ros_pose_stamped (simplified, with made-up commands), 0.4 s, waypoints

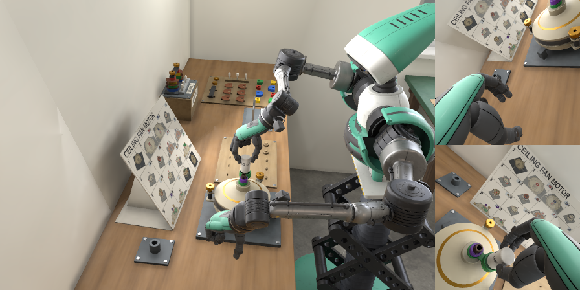R 463 141 186, 0 0 -100, 100 1 0, 23, tips 15 26 124, 24 64 125, 6 63 125, -10 43 56, -22 42 51. L 488 496 151, -1 1 -100, -70 72 1, 52, tips 15 -13 124, 23 -80 125, 6 -80 125, -10 -40 66, -21 -39 59. Base. Camera 456 1283 926, 7 -85 -52, -99 -10 3
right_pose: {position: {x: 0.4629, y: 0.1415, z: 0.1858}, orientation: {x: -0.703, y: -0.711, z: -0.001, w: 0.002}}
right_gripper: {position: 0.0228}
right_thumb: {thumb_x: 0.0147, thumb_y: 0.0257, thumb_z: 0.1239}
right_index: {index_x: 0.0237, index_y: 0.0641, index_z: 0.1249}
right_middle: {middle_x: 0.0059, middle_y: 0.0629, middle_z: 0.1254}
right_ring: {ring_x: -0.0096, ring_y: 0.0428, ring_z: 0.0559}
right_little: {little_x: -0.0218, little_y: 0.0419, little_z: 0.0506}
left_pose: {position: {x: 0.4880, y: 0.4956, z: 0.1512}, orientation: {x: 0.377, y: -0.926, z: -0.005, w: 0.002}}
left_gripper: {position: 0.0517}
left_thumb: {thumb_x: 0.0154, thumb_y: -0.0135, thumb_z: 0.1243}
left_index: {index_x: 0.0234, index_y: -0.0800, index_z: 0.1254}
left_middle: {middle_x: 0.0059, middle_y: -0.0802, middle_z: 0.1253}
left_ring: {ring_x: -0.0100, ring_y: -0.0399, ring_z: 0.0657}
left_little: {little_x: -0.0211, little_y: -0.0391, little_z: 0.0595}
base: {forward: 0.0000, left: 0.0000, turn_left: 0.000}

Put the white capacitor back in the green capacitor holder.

right_pose: {position: {x: 0.4623, y: 0.1412, z: 0.1831}, orientation: {x: -0.706, y: -0.708, z: -0.001, w: 0.003}}
right_gripper: {position: 0.0087}
right_thumb: {thumb_x: 0.0147, thumb_y: 0.0390, thumb_z: 0.1204}
right_index: {index_x: 0.0230, index_y: 0.0592, index_z: 0.1237}
right_middle: {middle_x: 0.0063, middle_y: 0.0557, middle_z: 0.1225}
right_ring: {ring_x: -0.0101, ring_y: 0.0423, ring_z: 0.0560}
right_little: {little_x: -0.0214, little_y: 0.0416, little_z: 0.0508}
left_pose: {position: {x: 0.4884, y: 0.4957, z: 0.1513}, orientation: {x: 0.376, y: -0.926, z: -0.007, w: 0.001}}
left_gripper: {position: 0.0519}
left_thumb: {thumb_x: 0.0152, thumb_y: -0.0136, thumb_z: 0.1243}
left_index: {index_x: 0.0234, index_y: -0.0799, index_z: 0.1254}
left_middle: {middle_x: 0.0057, middle_y: -0.0807, middle_z: 0.1252}
left_ring: {ring_x: -0.0101, ring_y: -0.0398, ring_z: 0.0657}
left_little: {little_x: -0.0207, little_y: -0.0391, little_z: 0.0595}
base: {forward: -0.0003, left: 0.0008, turn_left: 0.000}
